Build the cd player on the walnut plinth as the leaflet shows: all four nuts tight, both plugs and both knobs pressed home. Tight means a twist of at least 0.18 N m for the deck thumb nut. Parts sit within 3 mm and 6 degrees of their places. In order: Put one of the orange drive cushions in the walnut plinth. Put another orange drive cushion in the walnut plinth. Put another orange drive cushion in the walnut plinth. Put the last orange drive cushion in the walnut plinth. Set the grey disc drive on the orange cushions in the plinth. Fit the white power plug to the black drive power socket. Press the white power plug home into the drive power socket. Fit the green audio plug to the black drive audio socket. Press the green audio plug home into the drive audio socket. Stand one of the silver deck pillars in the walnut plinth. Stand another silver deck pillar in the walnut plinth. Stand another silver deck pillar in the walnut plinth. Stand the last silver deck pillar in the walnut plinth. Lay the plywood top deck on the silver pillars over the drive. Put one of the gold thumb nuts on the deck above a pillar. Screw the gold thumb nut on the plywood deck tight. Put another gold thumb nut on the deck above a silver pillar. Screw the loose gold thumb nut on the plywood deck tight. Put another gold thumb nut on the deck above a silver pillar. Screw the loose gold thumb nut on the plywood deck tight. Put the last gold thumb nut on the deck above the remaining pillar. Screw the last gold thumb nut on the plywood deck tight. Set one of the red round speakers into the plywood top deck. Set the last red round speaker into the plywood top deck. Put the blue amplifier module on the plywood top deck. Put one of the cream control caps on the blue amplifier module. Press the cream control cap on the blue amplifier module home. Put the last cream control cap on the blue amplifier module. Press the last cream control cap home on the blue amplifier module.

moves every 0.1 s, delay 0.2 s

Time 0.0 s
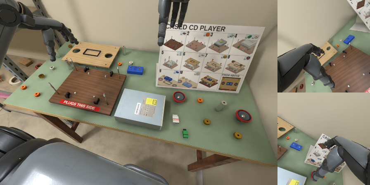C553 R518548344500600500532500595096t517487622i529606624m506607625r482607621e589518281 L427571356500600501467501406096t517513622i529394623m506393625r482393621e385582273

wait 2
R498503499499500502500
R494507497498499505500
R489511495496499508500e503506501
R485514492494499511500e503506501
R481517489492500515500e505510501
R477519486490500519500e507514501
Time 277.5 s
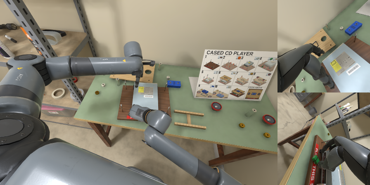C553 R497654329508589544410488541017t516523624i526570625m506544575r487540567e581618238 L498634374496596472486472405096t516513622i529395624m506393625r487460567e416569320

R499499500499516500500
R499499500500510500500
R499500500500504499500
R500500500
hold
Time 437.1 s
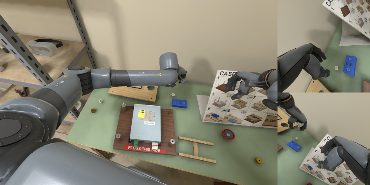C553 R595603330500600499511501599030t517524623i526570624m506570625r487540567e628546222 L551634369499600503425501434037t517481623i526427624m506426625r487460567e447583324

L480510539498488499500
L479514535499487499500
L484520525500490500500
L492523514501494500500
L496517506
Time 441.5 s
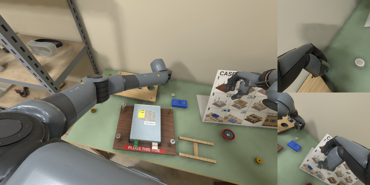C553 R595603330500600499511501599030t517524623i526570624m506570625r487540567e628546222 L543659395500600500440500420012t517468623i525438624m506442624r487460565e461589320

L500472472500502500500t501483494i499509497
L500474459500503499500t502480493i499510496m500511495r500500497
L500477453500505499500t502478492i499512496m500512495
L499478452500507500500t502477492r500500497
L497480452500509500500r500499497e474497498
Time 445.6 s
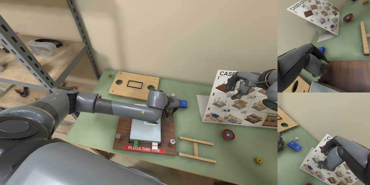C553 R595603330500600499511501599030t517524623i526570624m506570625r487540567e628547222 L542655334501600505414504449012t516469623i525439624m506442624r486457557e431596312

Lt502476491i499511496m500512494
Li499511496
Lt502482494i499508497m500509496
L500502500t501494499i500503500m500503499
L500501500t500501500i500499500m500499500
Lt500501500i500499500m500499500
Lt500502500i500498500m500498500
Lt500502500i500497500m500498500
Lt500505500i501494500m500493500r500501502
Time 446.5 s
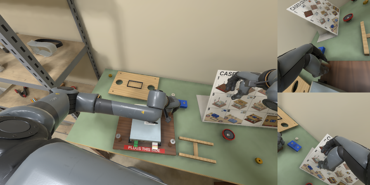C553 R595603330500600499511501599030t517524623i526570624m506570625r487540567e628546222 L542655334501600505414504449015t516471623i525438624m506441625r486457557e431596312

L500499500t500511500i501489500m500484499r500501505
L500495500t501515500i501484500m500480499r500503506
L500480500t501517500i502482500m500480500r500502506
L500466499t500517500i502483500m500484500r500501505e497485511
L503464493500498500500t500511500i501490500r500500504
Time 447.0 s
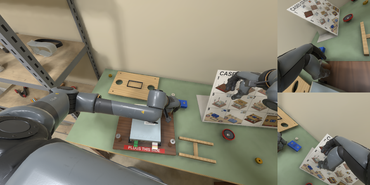C553 R595603330500600499511501599030t517524623i526570624m506570625r487540567e628546222 L542653334501600504414503449043t517483624i526424624m506423624r487459562e431596312

L506472486500495501500m500495500
L513493472500491501500i500499500
L519513461500487500500
L521523456500484500500
L521523457500483500500
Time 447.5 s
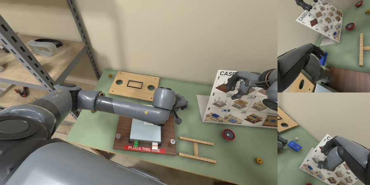C553 R595603330500600499511501599030t517524623i526570624m506570625r487540567e628546222 L547642325501600504419503441069t517497624i527411624m506410624r487460566e434594314

L520521460500482500500e536525475
L517517465500482500500e535519476
L514512473500482500500
L511506482500482500500
L505496498500482500500
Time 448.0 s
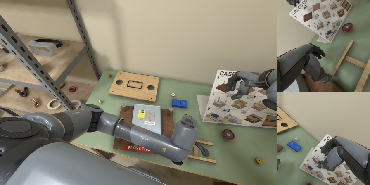C553 R595603330500600499511501599030t517524623i526570624m506570625r487540567e628546222 L557653305499600504443503418070t517497624i527411625m506410624r487460566e453610302

L499487512499482500500
L493478527499484500500
L488473538499487500500e499494510
L485471543500490500500e494491515
L483471543500493500500e492491515
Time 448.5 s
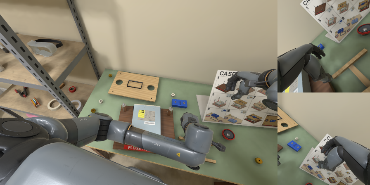C553 R595603330500600499511501599030t517524623i526570624m506570625r487540567e628547222 L557647310499600502473502404070t517497624i527411625m506410624r487460566e462613295

L483472543500494500500e491491515
L482473544500495500500
L482474544500495500500
L482474543500496500500
L480476543500497500500
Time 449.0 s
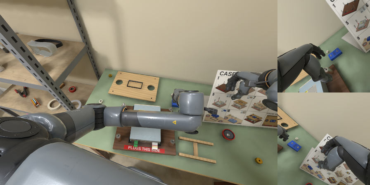C553 R595603330500600499511501599030t517524623i526570624m506570625r487540567e628547222 L548632334499600502485501401070t517497624i527411625m506410624r487460566e457608303

L479476544500497500500
L479477544500497500500e489486516
L478479544500497500500e488485516
L476481544
L474484544500499500500
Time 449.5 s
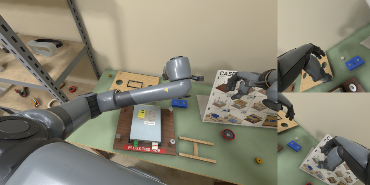C553 R595603330500600499511501599030t517524623i526570624m506570625r487540567e628546222 L537618357499600501491501400070t517497624i527411625m506410624r487460566e452602310

L472487544500499500500
L470492543
L467501540
L464510537
L462522529500501499500e473500495
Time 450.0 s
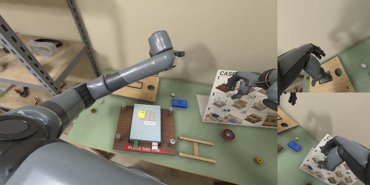C553 R595603330500600499511501599030t517524623i526570624m506570625r487540567e628546222 L521611381499600500493500400070t517497624i527411625m506410624r487460566e445595316

L463531520500502499500
L466538511500502499500
L469543504500503500500
L472546498500503500500
L476546494500503500500
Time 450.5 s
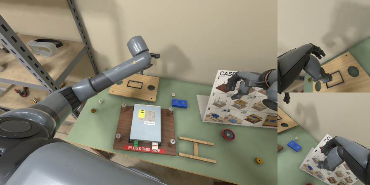C553 R595603330500600499511501599030t517524623i526570624m506570625r487540567e628546222 L502627392500600500490500401070t517497624i527411625m506410624r487460566e432596312

L482542493
L487534493501502500500e488506487
L493519496
L498507498
hold
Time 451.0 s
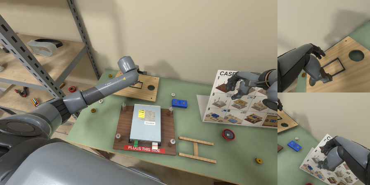C553 R595603330500600499511501599030t517524623i526570624m506570625r487540567e628546222 L492648390499600500485500401070t517497624i527411625m506410624r487460566e423602303

hold
hold
hold
L501510499
L502520497
L502523497
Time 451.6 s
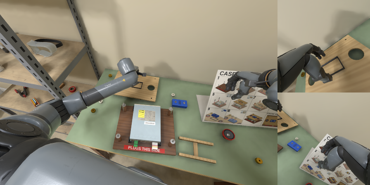C553 R595603330500600499511501599030t517524623i526570624m506570625r487540567e628546222 L492649390500600500485500401070t517497624i527411625m506410624r487460566e422602302

L501518499
L500511499
hold
hold
L500502500t500495500i499506500m500505500
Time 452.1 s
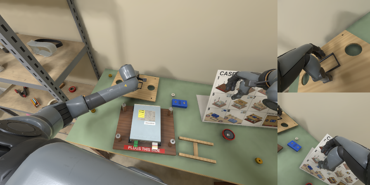C553 R595603330500600499511501599030t517524623i526570624m506570625r487540567e628546222 L492658389500600500485500401070t517497624i527411625m506410624r487460566e424605300

hold
Lt500495500
Lt500495500i499506500m500505500
L499502500499500500500t500495500m500505500
Li499505500
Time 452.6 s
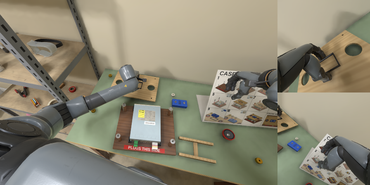C553 R595603330500600499511501599030t517524623i526570624m506570625r487540567e628546222 L492658389500600501485501401062t517493624i527414624m506414624r487460566e424605300

Lt500496500i499505500m500505500
Lt500496500i500505500m500499500
Lt500496500
Lt500501500i500505500
Lt501491500m500505500
L500503499t502469494i499516498m500516497r500500498
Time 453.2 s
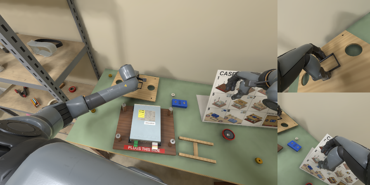C553 R595603330500600499511501599030t517524623i526570624m506570625r487540567e628546222 L492658389500600501485501401053t517488624i527419625m506417624r487460566e424605300

Lt505451483i498526495m500525493r500500497
Lt506448479i498528493m500526492
Lt506455480i498527493m500525492r500500497
Lt506455480r500500497
Lt507455479i498524493
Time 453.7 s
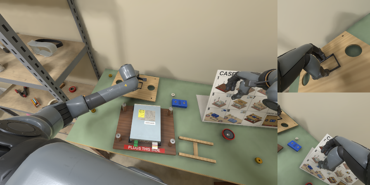C553 R595603330500600499511501599030t517524623i526570624m506570625r487540567e628546223 L493657390500600501485501401037t516478623i526426624m506422624r487460564e424605301

Lt507454478i498524493m500526491r500500497
hold
Lt507453476i498525492r500499497
Lt507452476m500527490
hold
Lr500499499
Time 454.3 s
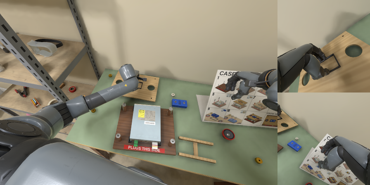C553 R595603330500600499511501599030t517524623i526570624m506570625r487540567e628547222 L493657389500600501485501401036t516478623i526427624m506422624r487459559e424605301

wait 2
L498505499r500499499
L498503499
L498501499
L499499499
L499497499
L500492500
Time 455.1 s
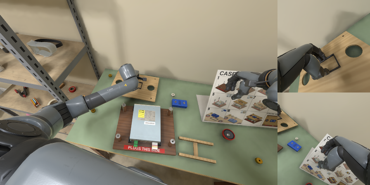C553 R595603330500600499511501599030t517524623i526570624m506570625r487540567e628546222 L492657389500600500486500401036t515478623i526427624m506422624r486457557e424605300

L501477498
L504464494500499500500
L510461480500496500500
L516464466500495500500e498501497
L519467459500495500500e499503495
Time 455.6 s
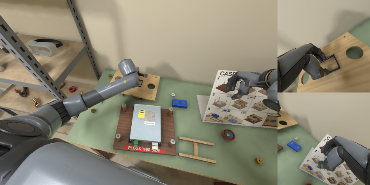C553 R595603330500600499511501599030t517524623i526570624m506570625r487540567e628546222 L493647386500600500487500401036t513478623i526428624m506422624r486457557e423603301

L517469457500496500500e501505495
L513475453500500500500e497506491
L507481450500504500500e491505487
L504489448500505500500e488506483
L503497446500503500500e490508481
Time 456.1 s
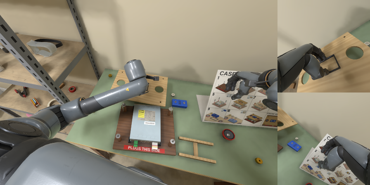C553 R595603330500600499511501599030t517524623i526570624m506570625r487540567e627546222 L502631363500600501491501400036t513478623i526428624m506422624r486457557e421605298

L506499445500500500500e496510481
L509499445500497500500e503511483
L510498445500495500500e509513485
L510498446499495500500e513514486
L510498453499495500500e515513488
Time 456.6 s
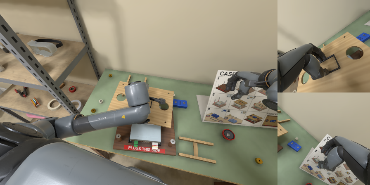C553 R595603330500600499511501599030t517524623i526570624m506570625r487540567e628547222 L505630334501600502491502400036t513478623i526428624m506422624r486457557e419610288

L509498462500496500500e515511491
L505499477500497500500e510507495
L502499492499499500500e505503498
hold
hold
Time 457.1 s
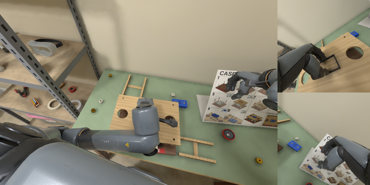C553 R595603330500600499511501599030t517524623i526570624m506570625r487540567e628546222 L509629316501600502499502400036t513478623i526428624m506422624r486457557e425615283

hold
hold
L501505500500498500500
L502511502499496499500
L502512502499497499500
L501509501500498499500
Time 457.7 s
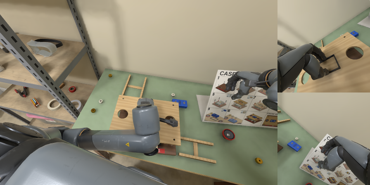C553 R595603330500600499511501599030t517524623i526570624m506570625r487540567e628546222 L509630316501600501499501400036t513478623i526428624m506422624r486457557e425616282

L500505499
hold
hold
L500499500
hold
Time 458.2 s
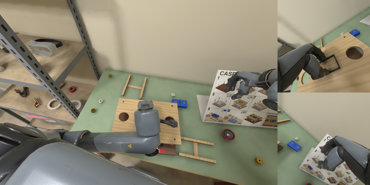C553 R595603330500600499511501599030t517524623i526570624m506570625r487540567e628546222 L510635316502600501503500400036t513478623i526428624m506422624r486457557e425616280

hold
L500500500
L500501501
L499502500
L499503500
L500503500
L500503500
